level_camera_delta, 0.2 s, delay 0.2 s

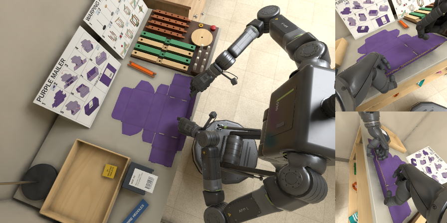R 152 913 399, -18 98 -12, -80 -21 -55, 28, tips 16 17 107, 16 76 107, 6 43 74, -10 41 66, -22 39 59. L 102 962 258, 11 94 32, 91 4 -40, 10, tips 17 -29 106, 18 -64 107, 7 -44 74, -10 -40 66, -22 -39 60. Base. Camera 999, 0 95 31, 100 0 0

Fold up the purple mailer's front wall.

R500500500500500500501t500500500i500501500m500500500r500500500l500500500 L500500500500500500495t500500501i501508501m499500500r500499500l501500500 B500500500
